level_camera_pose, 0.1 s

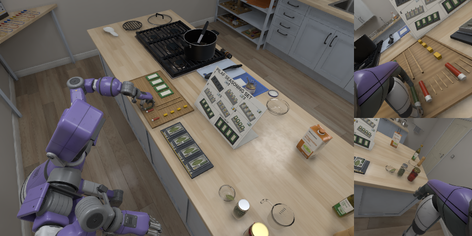R -125 783 194, 0 100 0, 100 0 0, 96, tips 15 -12 123, 21 106 124, 4 106 125, -13 107 122. L -195 1018 981, -1 100 0, -87 -1 -50, 33, tips 15 -13 124, 15 -79 125, 6 -43 74, -10 -40 66. Base. Camera 1953, 0 75 66, 100 0 0
R469696298500600500600500500096t500500500i500500500m500500500r500500500 L451754495499600500413499450033t500500500i500500500m500500500r500500500 B500500500

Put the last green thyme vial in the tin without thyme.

L451754495499600500413499450017t501496500i501505500m500500497r500500497
